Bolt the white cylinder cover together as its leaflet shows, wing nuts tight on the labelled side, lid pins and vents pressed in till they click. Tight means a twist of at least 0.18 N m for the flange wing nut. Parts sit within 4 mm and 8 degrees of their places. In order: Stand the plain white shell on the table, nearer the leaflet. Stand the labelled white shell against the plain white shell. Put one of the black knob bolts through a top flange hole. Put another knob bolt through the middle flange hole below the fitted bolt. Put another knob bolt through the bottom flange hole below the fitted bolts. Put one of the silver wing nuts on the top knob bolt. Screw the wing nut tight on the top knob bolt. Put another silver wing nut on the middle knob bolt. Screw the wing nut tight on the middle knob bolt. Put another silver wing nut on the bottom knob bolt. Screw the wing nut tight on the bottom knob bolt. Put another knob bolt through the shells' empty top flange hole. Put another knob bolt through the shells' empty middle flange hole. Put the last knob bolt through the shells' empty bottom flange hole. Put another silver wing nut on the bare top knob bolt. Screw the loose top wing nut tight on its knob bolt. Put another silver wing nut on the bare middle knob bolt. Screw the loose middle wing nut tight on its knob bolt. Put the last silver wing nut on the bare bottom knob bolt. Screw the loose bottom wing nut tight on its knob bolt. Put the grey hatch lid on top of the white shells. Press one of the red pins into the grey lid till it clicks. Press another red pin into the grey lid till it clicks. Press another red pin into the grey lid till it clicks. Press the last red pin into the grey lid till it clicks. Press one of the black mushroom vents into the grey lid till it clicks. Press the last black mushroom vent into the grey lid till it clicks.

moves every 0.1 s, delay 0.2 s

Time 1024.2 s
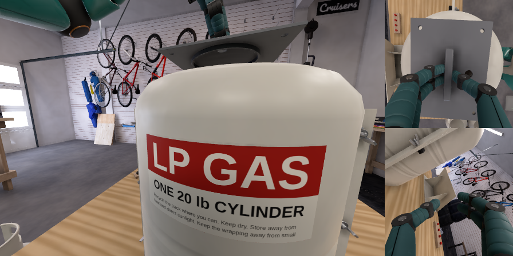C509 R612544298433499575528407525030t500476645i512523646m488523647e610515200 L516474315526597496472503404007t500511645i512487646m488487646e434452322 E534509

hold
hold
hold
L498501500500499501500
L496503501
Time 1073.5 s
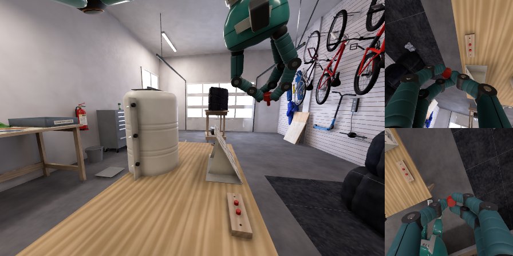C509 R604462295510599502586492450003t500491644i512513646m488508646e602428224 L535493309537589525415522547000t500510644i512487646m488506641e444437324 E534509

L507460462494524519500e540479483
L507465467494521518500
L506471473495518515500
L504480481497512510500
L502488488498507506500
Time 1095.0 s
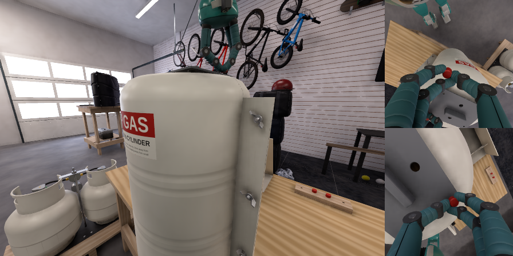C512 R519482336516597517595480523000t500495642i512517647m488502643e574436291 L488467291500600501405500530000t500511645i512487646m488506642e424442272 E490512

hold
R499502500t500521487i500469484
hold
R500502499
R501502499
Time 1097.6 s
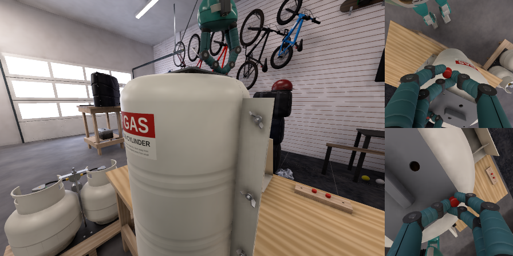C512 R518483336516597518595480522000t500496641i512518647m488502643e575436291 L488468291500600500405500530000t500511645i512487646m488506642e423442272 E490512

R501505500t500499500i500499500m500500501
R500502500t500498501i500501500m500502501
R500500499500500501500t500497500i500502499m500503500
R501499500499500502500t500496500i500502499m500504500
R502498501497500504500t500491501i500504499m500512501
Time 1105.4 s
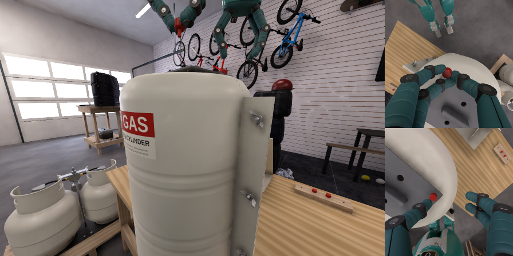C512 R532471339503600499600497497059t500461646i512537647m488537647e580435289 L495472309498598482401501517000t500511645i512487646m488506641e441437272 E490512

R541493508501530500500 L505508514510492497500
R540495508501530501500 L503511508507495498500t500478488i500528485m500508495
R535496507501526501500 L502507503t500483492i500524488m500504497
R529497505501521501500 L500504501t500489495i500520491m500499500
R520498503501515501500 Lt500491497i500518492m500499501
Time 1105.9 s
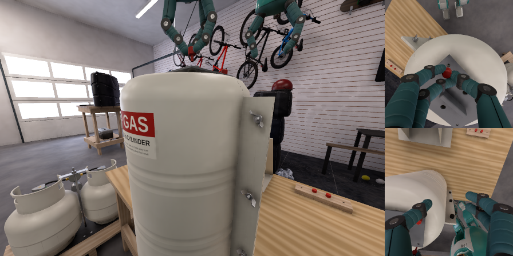C512 R555468344501600499582498443059t500461646i512537647m488537647e591434285 L499477319505600498400505501000t500511645i512487646m488506641e441435272 E490512

R513498502500510501500 Lt500488495i500521491m500501500
R505499502500505500500 L500500499t500484492i500523489m500504498
R501500501 Lt500482491m500505497
Li500524489
hold
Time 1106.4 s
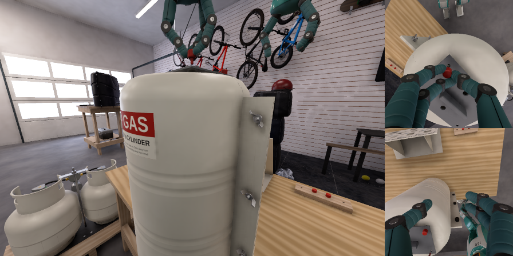C512 R562467345500600500568500427059t500461646i512537647m488538647e595435283 L499478319505600498400505501000t500512645i512487646m488506642e440436272 E490512

hold
hold
L500501499501500501500
L500502498502500501500
L500502498503500500500
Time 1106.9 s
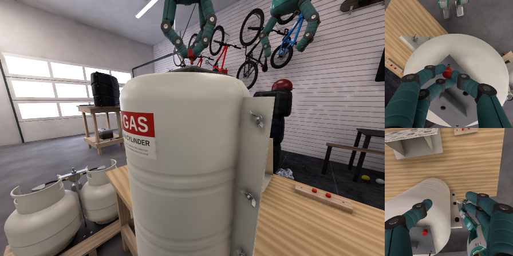C512 R562467345500600500568500427059t500461646i512537647m488538647e595435283 L499478319505600498400505501000t500511645i512487646m488506641e440436272 E490512

L500503498503500500500
L500503498502500500500
L500504499
L500504500
L500504500
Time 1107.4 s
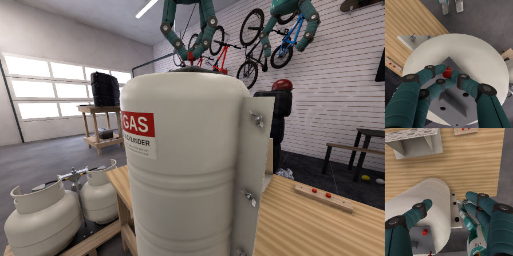C512 R562467345500600500568500427059t500461646i512537647m488538647e595435283 L499480318504600503400504502000t500511645i512487646m488506641e438435271 E490512

L500503500
L500503500
L500503500t500479490i500526487m500507496
Lt500477488i500528485m500509495
Lt500474485i500530483m500511493
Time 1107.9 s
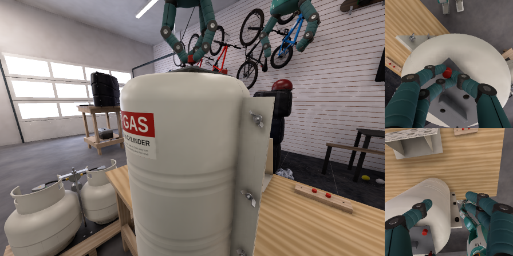C512 R562467345500600500568500427059t500461646i512537647m488538647e595435283 L499481318504600503400504502000t500511645i512487646m488506641e437436272 E490512

hold
hold
L500503500t500475486
L500504500
L500505501
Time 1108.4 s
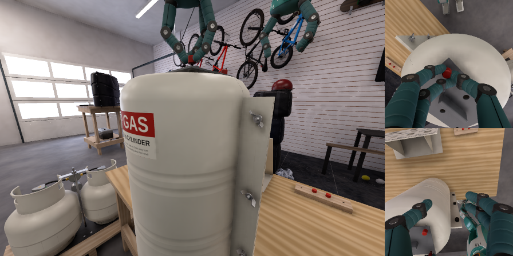C512 R562467345500600500568500427059t500461646i512537647m488538647e595435283 L499481318504600503400504502000t500511645i512487646m488507641e437436272 E490512

L500505501
hold
hold
L500505500
L500507500
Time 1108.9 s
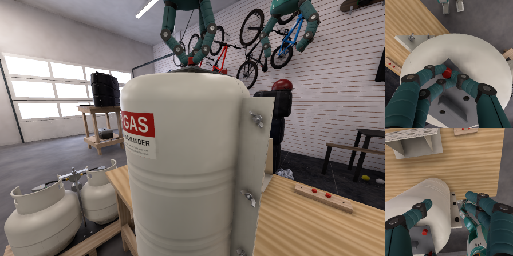C512 R562467345500600500568500427059t500461646i512537647m488538647e595435283 L499482318504600503400504502000t500511645i512487646m488507641e437436272 E490512

L500509501
L501511501
L501512500
L500512500t500472483i500526488
hold
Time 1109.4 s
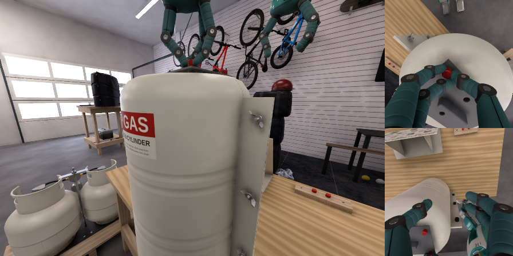C512 R562467345500600500568500427059t500461646i512537647m488538647e595435283 L499483318504600503400504501000t500510644i512487646m488507641e436437272 E490512

hold
L501508501t500479489i500521492m500507496
L501505500t500493497i500508498m500503499
L501502500t500501500i500499500m500499500e500497498
L500500499t500502500i500498500m500498500
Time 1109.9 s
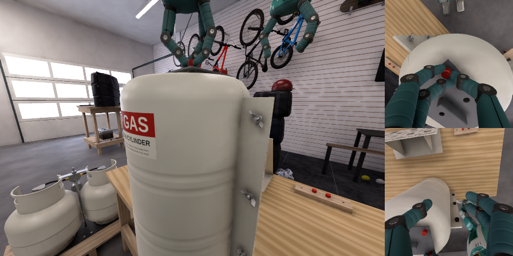C512 R562468345500600500568500427059t500461646i512537647m488538647e595435283 L498483318505600503400505501000t500510644i512486646m488507641e436437273 E490512

L500499499500500501500t500503500i500497500m500496500
L501499499499500502500t500503500i500497500m500495501
L502499499498500503500t500505501i500495500m500482504
L501499499498500503500t500505501i500497500m500480505
L501500499499500502500i500501500m500477506
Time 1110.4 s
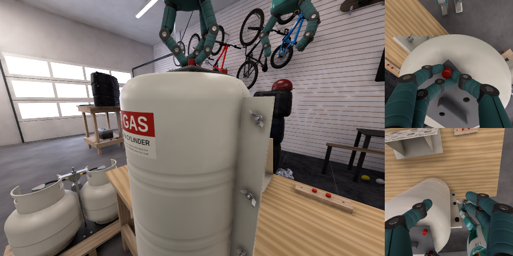C512 R562467345500600500568500427059t500461646i512537647m488538647e595434283 L499482317502600501400502501004t500514644i512482647m488504640e438436272 E490512

Lt500502500m500477506
L503501498m500476506
Lt500501500i500504499m500475507
Li500504499m500480505
Li500501499m500501500
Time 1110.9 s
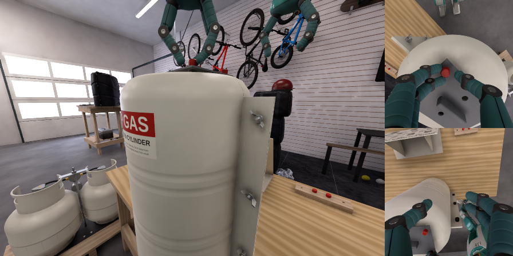C512 R562467345500600500568500427059t500461646i512537647m488538647e595434283 L499482317500600500400500501020t500518645i512480647m488481646e440435272 E490512

L498500503m500509499
L498500504i500499500m500511498
L499501504
L500501503
L500500502
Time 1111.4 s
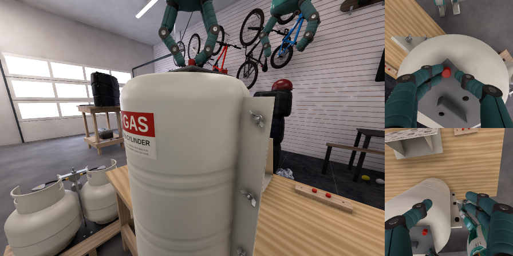C512 R562467345500600500568500427059t500461646i512537647m488538647e595434283 L498482318500600500400500501021t500519645i512482646m488480647e440436272 E490512

L500500501
L501500499i500501500
L501500497
L501500496
L500500497
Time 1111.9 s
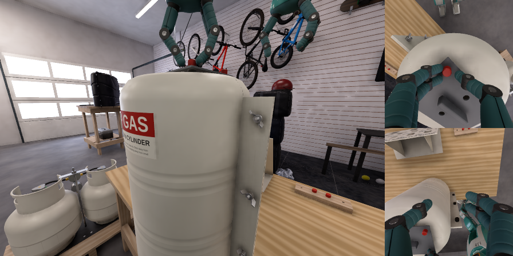C512 R562467345500600500568500427059t500461646i512537647m488538647e595434283 L499482318500600500400500501020t500519645i512482646m488482646e441436272 E490512

L500500498
hold
L500501500
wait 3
Lt500496500i500505500m500505500
hold
Lt500496500i500505500m500505500
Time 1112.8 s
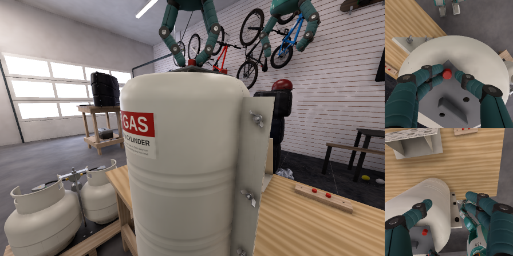C512 R562467345500600500568500427059t500461646i512537647m488538647e595435283 L499482317500600500400500501020t500519645i512482646m488482646e440436272 E490512

Lt500496500i500505500m500505500
Lt500496500i500505500m500505500
Lt500498500i500501500m500499500
Lt500489495i500509496m500509496
Lt500478488i500517491m500518491
Lt500472483i500523488m500524488
hold
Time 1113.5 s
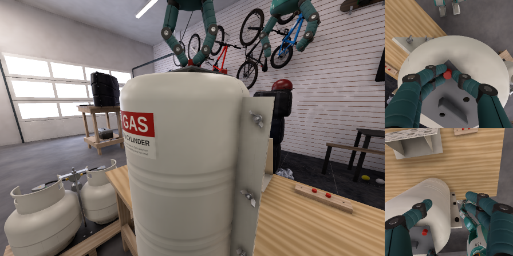C512 R562467345500600500568500427059t500461646i512537647m488538647e595435283 L499482317500600500400500501008t500513645i512488647m488487647e440436272 E490512

Lm500523488
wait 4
L500498500
hold
hold
L500500500
L500503500
L500505500
L500508500
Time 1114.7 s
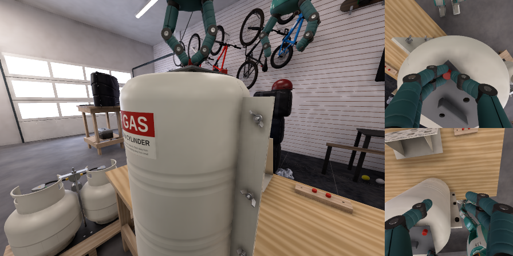C512 R562467345500600500568500427059t500461646i512537647m488538647e595434283 L499483317500600500400500501004t500511644i512491645m488489646e440436272 E490512

L500510500
L500511501
L500511501
hold
hold
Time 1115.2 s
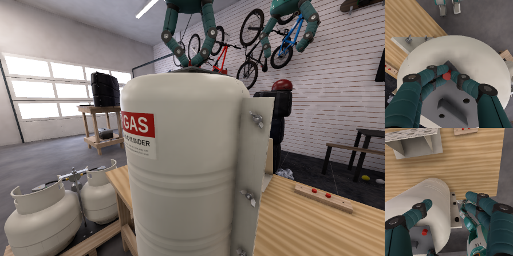C512 R562467345500600500568500427059t500461646i512537647m488538647e595435283 L499483317500600501400500501003t500510644i512491645m488489645e439437272 E490512

L500507500
L500503500
L500500500
L500497500
L500497500
hold
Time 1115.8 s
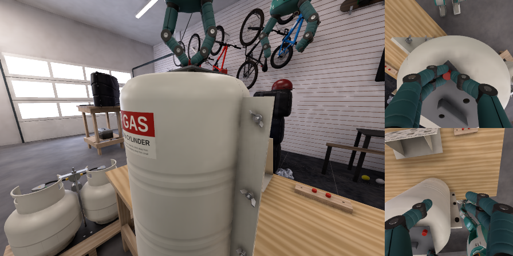C512 R562467345500600500568500427059t500461646i512537647m488538647e595435283 L499483317500600500400500501003t500510644i512491645m488489645e439436272 E490512

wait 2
L500498500t500480489i500516492m500518492
L500499500t500493497i500506498m500506498
Lt500501500i500499500m500499500
L500499500t500502500i500498500m500498500
L500497500t500502499i500497499m500497499
